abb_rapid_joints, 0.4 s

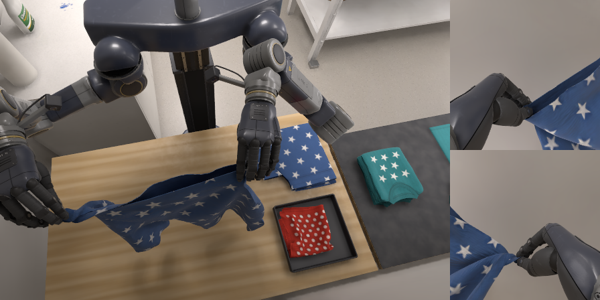R joints 75 85 -33 101 90 -65 5, 497 -314 1367, 66 25 -71, 66 24 71, 0, tips 15 41 125, 22 52 126, 9 53 127, -13 47 122, -28 49 109. L joints 20 92 -37 112 38 -92 43, 496 31 1367, 66 -24 -71, -66 25 -71, 0, tips 15 -42 124, 22 -51 126, 4 -47 125, -13 -47 122, -28 -49 110. Torso joints 606. Base. Camera 645 -47 1852, -39 10 -92, 22 97 1
T_ROB_R: MoveAbsJ [75.1,85.3,-33.3,100.9,89.9,-64.6,4.5], vmax, fine, tool0;
T_ROB_R: g_MoveTo 0.0;
T_ROB_R: Set_thumb [15.4,40.8,124.6];
T_ROB_R: Set_index [22.5,51.8,126.1];
T_ROB_R: Set_middle [9.0,53.4,126.8];
T_ROB_R: Set_ring [-12.6,47.0,121.8];
T_ROB_R: Set_little [-28.0,49.1,109.4];
T_ROB_L: MoveAbsJ [20.1,92.3,-37.1,111.6,37.6,-92.5,43.0], vmax, fine, tool0;
T_ROB_L: g_MoveTo 0.0;
T_ROB_L: Set_thumb [15.3,-41.6,124.3];
T_ROB_L: Set_index [21.7,-51.3,126.0];
T_ROB_L: Set_middle [3.9,-47.0,125.3];
T_ROB_L: Set_ring [-12.9,-47.3,121.5];
T_ROB_L: Set_little [-28.0,-49.1,109.6];
Set_torso [606.4];
Set_base [0.0,0.0,0.0];

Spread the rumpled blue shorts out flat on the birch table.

T_ROB_R: MoveAbsJ [75.2,85.1,-33.3,100.8,90.0,-64.7,4.2], vmax, fine, tool0;
T_ROB_R: Set_thumb [20.7,82.0,100.0];
T_ROB_R: Set_index [18.1,27.1,113.4];
T_ROB_R: Set_middle [4.9,38.6,118.9];
T_ROB_R: Set_ring [-12.6,47.5,121.8];
T_ROB_R: Set_little [-27.9,49.1,109.4];
T_ROB_L: MoveAbsJ [15.8,88.7,-33.6,111.9,33.6,-95.4,38.7], vmax, fine, tool0;
T_ROB_L: g_MoveTo 0.6;
T_ROB_L: Set_thumb [21.4,-81.4,99.6];
T_ROB_L: Set_index [18.2,-25.9,112.9];
T_ROB_L: Set_middle [4.9,-35.1,118.4];
T_ROB_L: Set_ring [-12.8,-48.0,121.4];
T_ROB_L: Set_little [-27.1,-49.9,109.5];
Set_torso [608.4];
Set_base [-0.2,0.1,0.0];
